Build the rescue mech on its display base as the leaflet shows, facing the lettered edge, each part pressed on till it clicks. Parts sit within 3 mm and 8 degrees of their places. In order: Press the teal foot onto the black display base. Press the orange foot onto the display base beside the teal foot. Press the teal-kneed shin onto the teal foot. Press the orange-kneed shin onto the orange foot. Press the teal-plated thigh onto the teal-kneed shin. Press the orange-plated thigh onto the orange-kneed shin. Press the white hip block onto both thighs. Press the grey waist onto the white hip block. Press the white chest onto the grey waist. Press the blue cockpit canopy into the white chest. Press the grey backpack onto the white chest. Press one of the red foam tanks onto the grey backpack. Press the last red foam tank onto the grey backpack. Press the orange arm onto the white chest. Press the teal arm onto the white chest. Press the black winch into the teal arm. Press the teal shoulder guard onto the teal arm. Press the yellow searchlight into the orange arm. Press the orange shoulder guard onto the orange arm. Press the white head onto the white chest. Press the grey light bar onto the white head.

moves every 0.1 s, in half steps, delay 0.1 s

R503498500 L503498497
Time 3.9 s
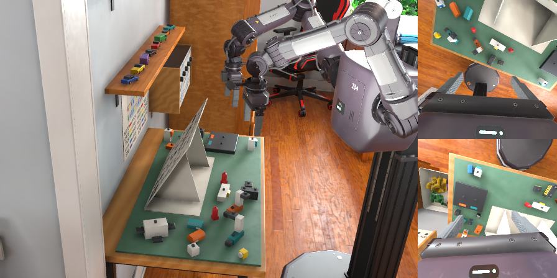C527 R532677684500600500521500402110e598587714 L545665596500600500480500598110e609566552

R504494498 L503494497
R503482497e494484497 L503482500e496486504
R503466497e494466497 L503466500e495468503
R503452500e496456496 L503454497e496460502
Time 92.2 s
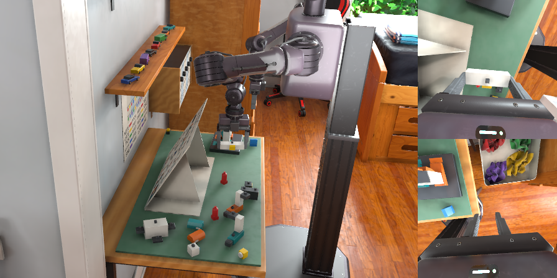C527 R562708746500600500514500599036e616608786 L533709648500600500600500498092e508612585

L508472590501562499500e494460602
L506472589501564499500e503450602
L503472589501564501500
L502476588501564501500
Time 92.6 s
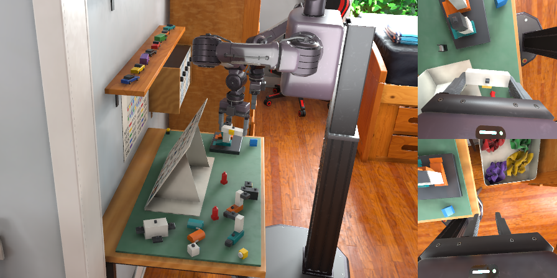C527 R562708746500600500514500599036e616608786 L535702668500600500587500451092e506603608

L497478587500566500500
L493478585500566500500
L490482583501568501500
L490488580503570500500
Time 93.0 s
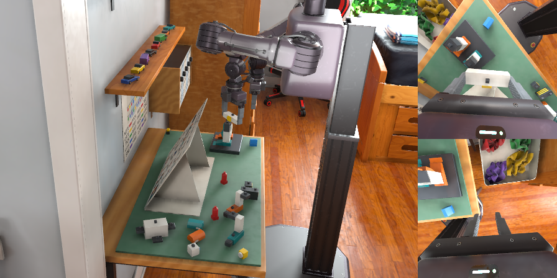C527 R562708746500600500514500599036e616607786 L534698686500600499558499418092e510598626

L491498570503568500500
L490506556501562501500
L493514534501552501500
L498520517500540500500
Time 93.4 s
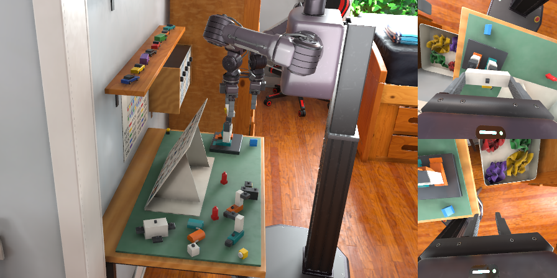C527 R562708746500600500514500599036e616607786 L532697704500600500504500400092e516595639

L500522506500522500500
L500518500501508501500
L500510497
hold
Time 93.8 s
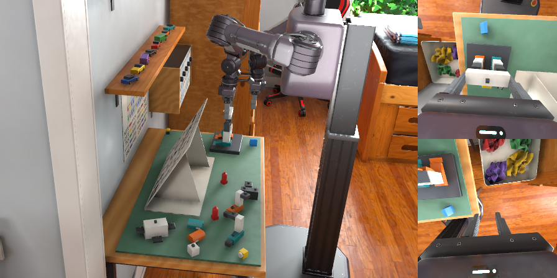C527 R562708746500600500514500599036e616607786 L531701707500600500485500401092e518597643

hold
L503498497
L503500497
L503506497
L504512496
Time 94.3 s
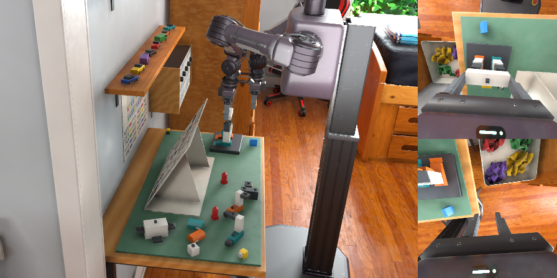C527 R562708746500600500514500599036e616607786 L531703707500600500484500401092e518597642

L504516496
L503516497
L501518499
L503522497e499526501
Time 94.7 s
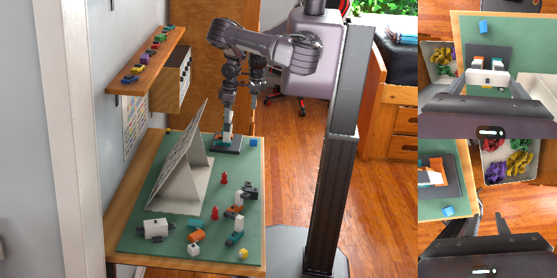C527 R562708746500600500514500599036e616607786 L531706707500600500484500401092e518599643

L503520497e496532499
L503526497e497532503
L501526499499500499500
L501520499
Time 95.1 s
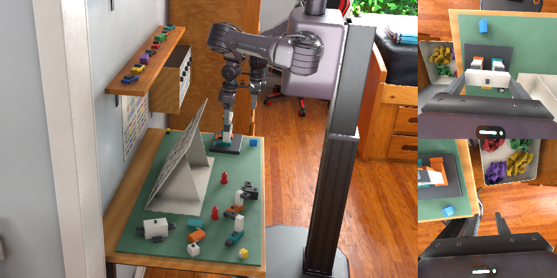C527 R563708746500600500514500599036e616607786 L531708707499600500485500401092e518603643

L503504497
L503494497
L503492497
hold
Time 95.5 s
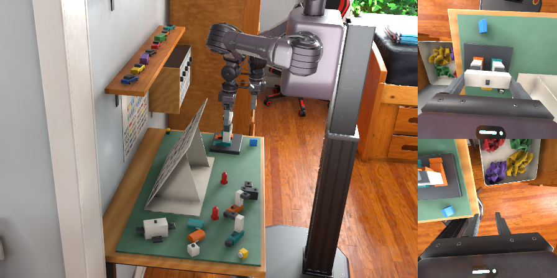C527 R562708746500600500514500599036e616608786 L531708707500600499485499401092e518604643

hold
L501490499501500499512
hold
hold
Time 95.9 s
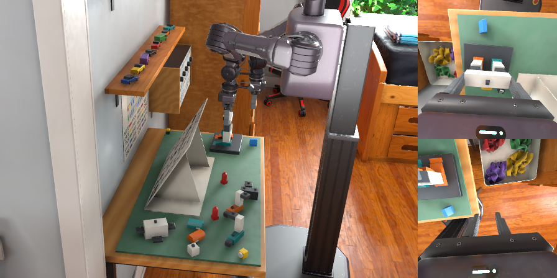C527 R562708746500600500514500599036e616608786 L531708707500600499485499401092e518604643

hold
hold
hold
hold
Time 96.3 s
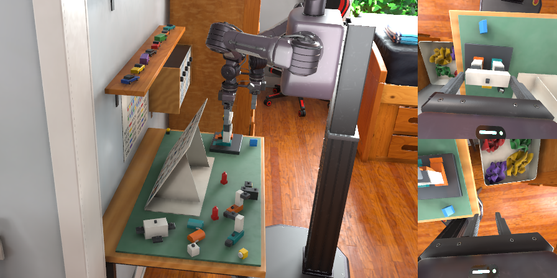C527 R562708746500600500514500599036e616608786 L531707707500600500485500401104e518603642

L503498497
L503488497
L501476496
L501466496501504501500
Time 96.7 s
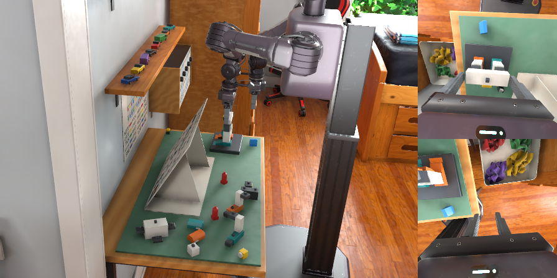C527 R562708746500600500514500599036e616608786 L531706707500600500485500401104e518602642

L504458493500508500500
L506460476500518500500
L512470454500532500494
L516488428500540500500
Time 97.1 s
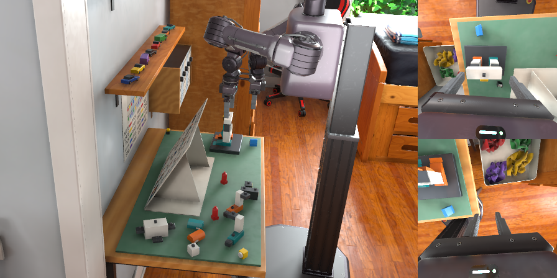C527 R562708746500600500514500599036e616608786 L532698703500600500474500403104e516597639

L521504408500546500500
L522518398500548500500
L520524397500546500500e483488444
L520530397499544499494e486490447
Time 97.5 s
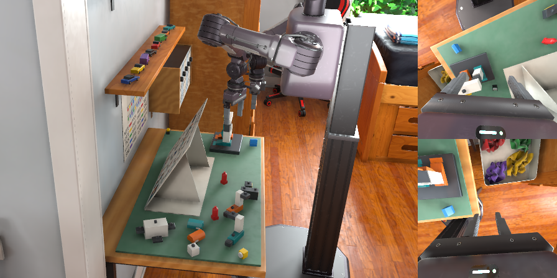C527 R562708746500600500514500599036e616608786 L536699683500600501442500418098e511593626

L520534397499544499500
L519538398500542500494
L519538398500542500500
L520538397500542500494
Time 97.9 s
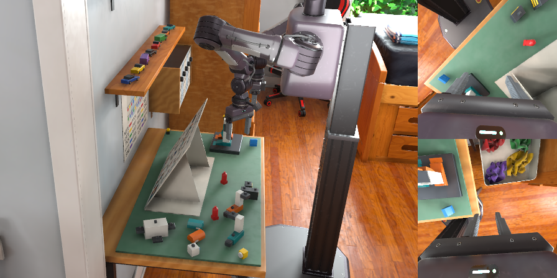C527 R562708746500600500514500599036e616608786 L540706664500600500421500439086e508592614

L520540397500542500500e490530424
L522540398500542500494e493560400
L523538400500540500500e504570379
L523538402500540500494e522566371
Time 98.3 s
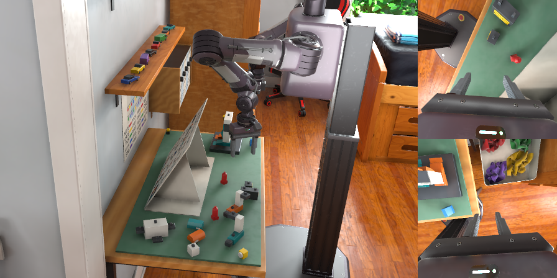C527 R562708746500600500514500599036e616608786 L545716639500600500404500471074e506599597

L524540411500538500500e536560376
L519540431500534500494e537546405
L513536455500528500500e532536435
L506526476499520501494e522528463
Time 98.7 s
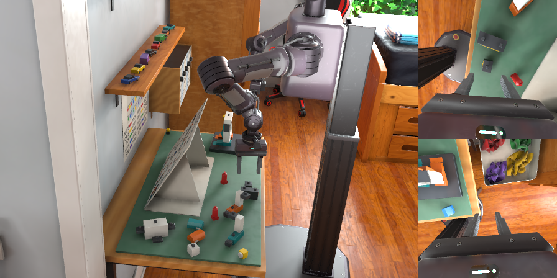C527 R562708746500600500514500599036e617608786 L549725622500600500400500497062e513612571

L504520490499512501500e512522481
L503510497500504500494
hold
L500500500500500500494
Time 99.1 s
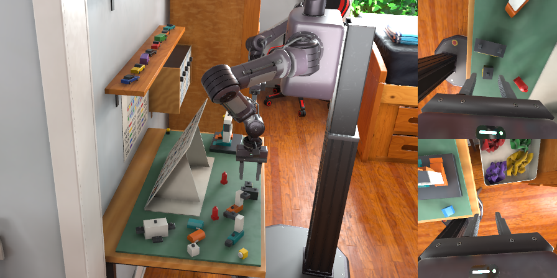C527 R562708746500600500514500599036e616608786 L550729620500600500400500505050e516617566

hold
L501500499500500500496
L501504499
L501510499e509516487
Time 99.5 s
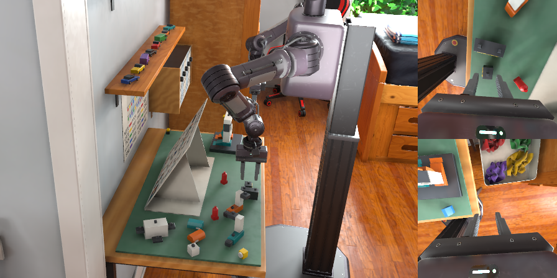C527 R562708746500600500514500599036e616608786 L549729620500600500400500505040e516617566

L503520497e517528478
L501528496e517530481
L500528497e514526488
L501524499501500501494e511520491
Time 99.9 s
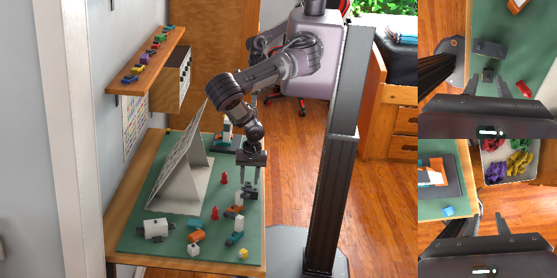C527 R562708746500600500514500599036e616608786 L550734619500600500400500505040e519622563

L500518500e510516492
L501512499e508512494
Le507508495
L500500500500500500494
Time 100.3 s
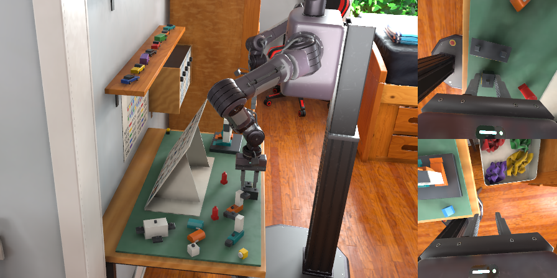C527 R562708746500600500514500599036e616608786 L550737619500600500400500505034e521626561

hold
L501500499500500500494
hold
L501500499500500500494
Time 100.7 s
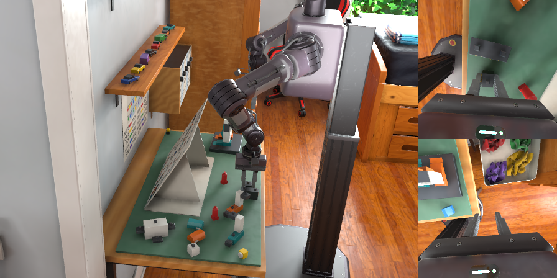C527 R562708746500600500514500599036e616608786 L549737620500600500400500505027e521626561

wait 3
L501488499
L501476499500498500500e510496482
L501472501500484500500e517504478
L502470504500468500500
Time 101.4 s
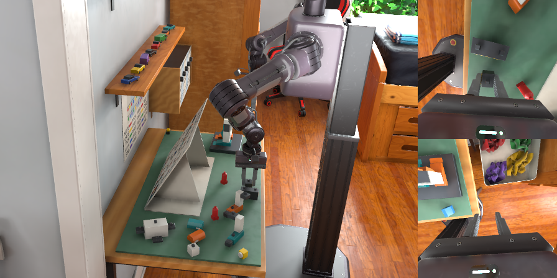C527 R562708746500600500514500599036e616608786 L549734620500600500400500502027e522626559

L498462517500452500500
L495454530500440500500
L491452546500434500500
L490454559500432500500e460500566
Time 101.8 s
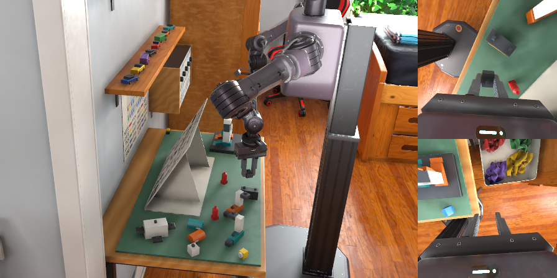C527 R562708746500600500514500599036e616608786 L548725625500600500407501464027e523626559

L489458569499432501500e449496583
L488460573499432501500e449478599
L488462573500432500500e452456602
L488464573500432500500e460444601
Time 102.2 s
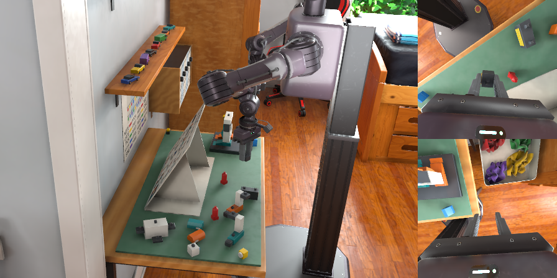C527 R562708746500600500514500599036e616608786 L546717638500600500432500427027e513624576

L490466571500432500500e472452588
L489468569500432500500e485454583
L489468569500430500500e490452577
L488468570501430499500e498460568
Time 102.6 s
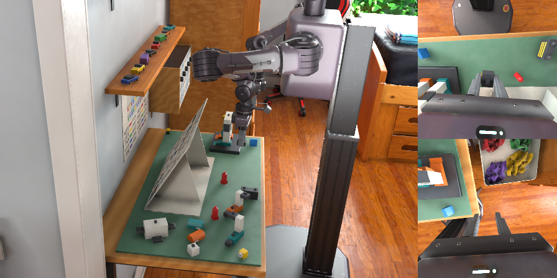C527 R562708746500600500514500599036e616608786 L543709656500600500483500401027e507613597

L488470570501430499500e502468561
L488470570501430501500e505474561
L487470572501432501500e510468563
L487470574500432500500e512470562
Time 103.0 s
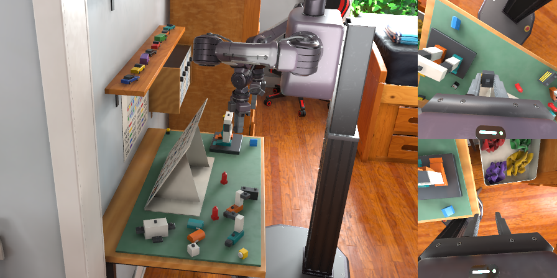C527 R562708746500600500514500599036e616608786 L540702672500600500536500407027e507606611

L484470577500434500500e516470563
L483472579501436501500e522468565
L482472583501438501500e526470567
L482476583501440499500e527484562
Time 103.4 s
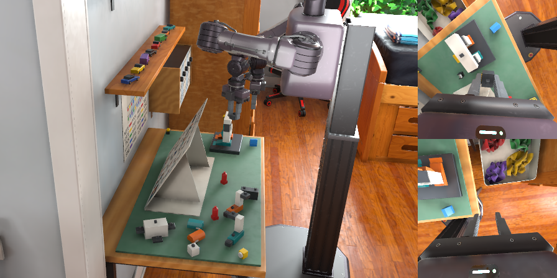C527 R562708746500600500514500599036e616608786 L536696690500600500576500435027e510598626

L484486572501444499500
L487496556501448501500
L490504534501456501500
L495512514501466501500
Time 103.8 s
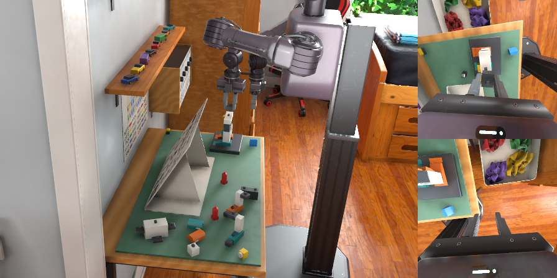C527 R562708746500600500514500599036e616608786 L532694705500600500596500472027e515598637

L500516503500480500500
L501518499
hold
L501502499501500501500
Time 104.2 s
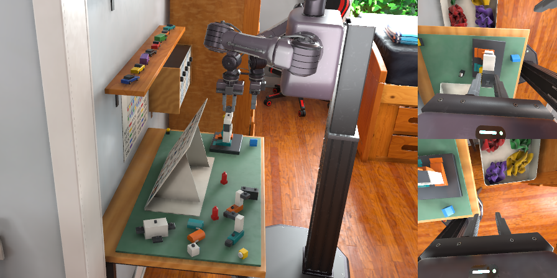C527 R562708746500600500514500599036e616608786 L532698706500600500599500484027e516602639

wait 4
L503498497
hold
L501498496
hold
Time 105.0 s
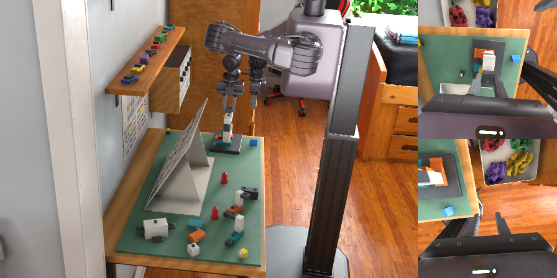C527 R562708746500600500514500599036e616608786 L532698706500600500599500484027e516602639

hold
hold
L503504500
L503510500
L503514497
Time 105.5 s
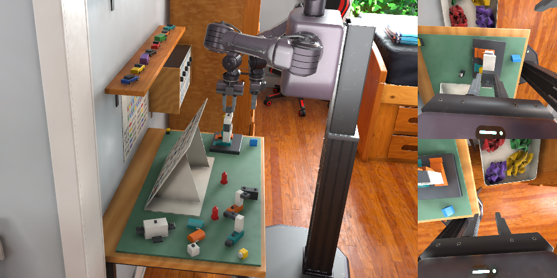C527 R562708746500600500514500599036e616608786 L532698706500600500599500484027e516602639

L501516496500500500500
L500518497
L501520499
L503516497
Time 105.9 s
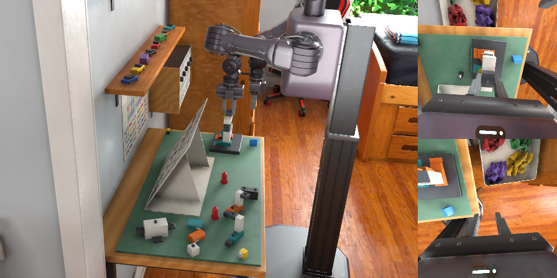C527 R562708746500600500514500599036e616608786 L532702706500600500599500484027e516604640

L503518497
L501520499
L501518499
L503510497
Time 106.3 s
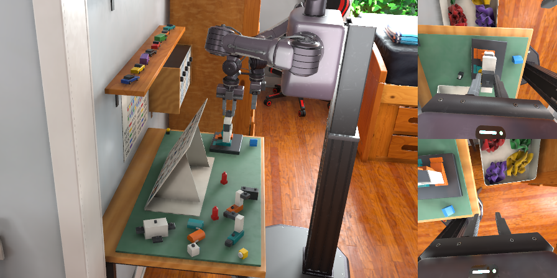C527 R563708746500600500514500599036e616608786 L532702706500600501599500484027e516605640

L503500497
hold
hold
L503500497
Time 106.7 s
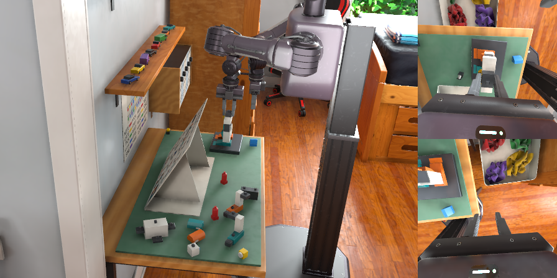C527 R562708746500600500514500599036e616608786 L532702706500600500599500484027e516605640

hold
L503498497500500500513
hold
hold
hold
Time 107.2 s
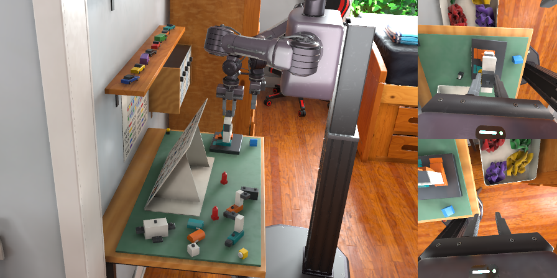C527 R562708746500600500514500599036e616608786 L532702706500600500599500484032e516605640

hold
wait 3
L501496499
L501486499
L500472497e500476500
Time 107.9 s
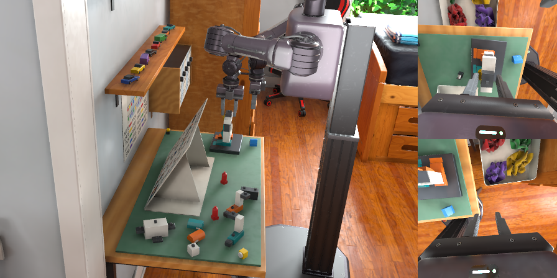C527 R562708746500600500514500599036e616608786 L532702706500600500599500484040e516605640

L500446494500502500500e498460493
Re495498503 L500418492500504500512e501436490
L496398478500508500500e502414477
L489390461500512500500e503394457
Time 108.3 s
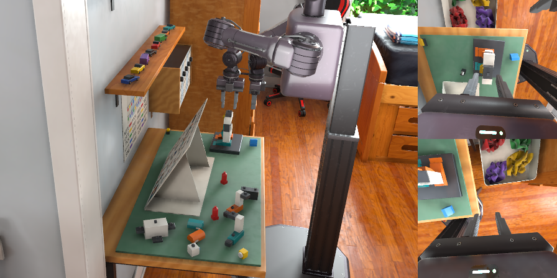C527 R562708746500600500514500599036e616608786 L532691706500600500599500483040e516596638

L481400434499516499500e504396436
L473416414499518499500e497420414
L466440397500520500500e490450397
L460462386500522500500e491468387
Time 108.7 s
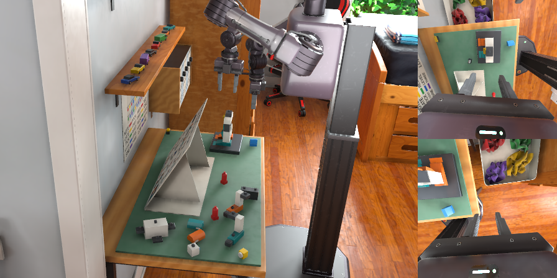C527 R562708746500600500514500599036e616608786 L528671696500600500596500473052e516575623

L458478382499524499500e497480384
L457486380499524499500e504490388
L454492383499524499500e511494389
L451494384500524500500e520498391
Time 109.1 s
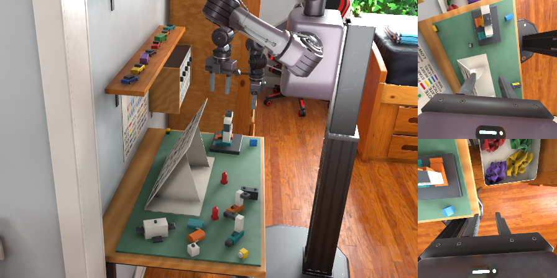C527 R562708746500600500514500599036e616608786 L518663668500600501590500455052e515569597

L450496385499524501500e526504397
L449498387499524501500e532508405
L447498385499524499500e536510412
L447498385499524499500e540514420
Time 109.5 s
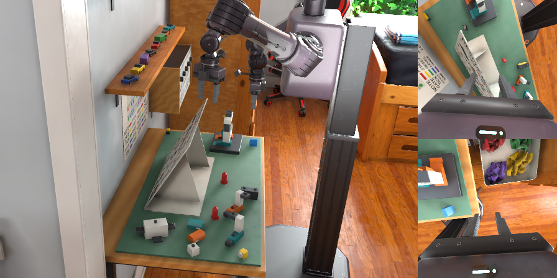C527 R562708746500600500514500599036e616608786 L508662646500600501581501441052e521570573

L446502387499524501500e540518428
L446506387499524501500e538522437
L449508387499522501500e535522446
L449512384499522501500e533524452
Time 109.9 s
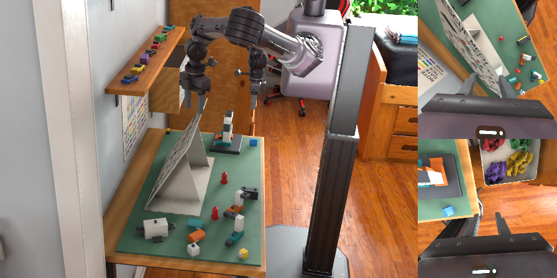C527 R562708746500600500514500599036e617608786 L495663618500600501567500426052e531574556

L450516385499522501500e529530456
L454522383499522501500
L459528385499520501500
L460534383499518501500
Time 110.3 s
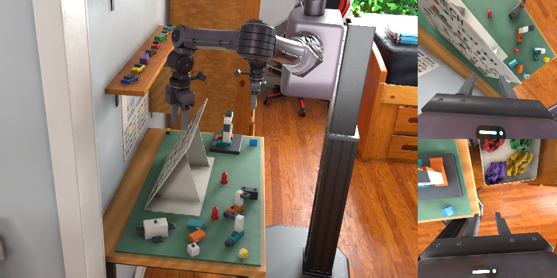C527 R562708746500600500514500599036e616608786 L484667593500600501554500416052e538581545

L464544387499518501500
L467554393499518501500e504536487
L471568398499518501500e498544490
L474580406499516501500e490548496
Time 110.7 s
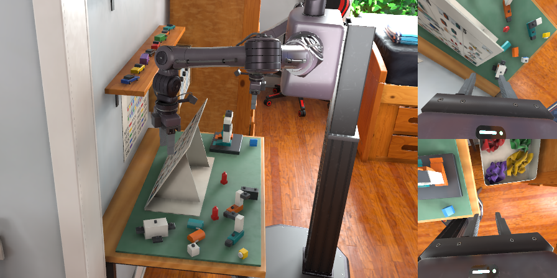C527 R562708746500600500514500599036e616608786 L476676568500600501542501409052e541588540

L480594420499514501500e486550501
L484604437499512501500e475554510
L489608455499510501500e472552513
L493606472499508501500e470548519
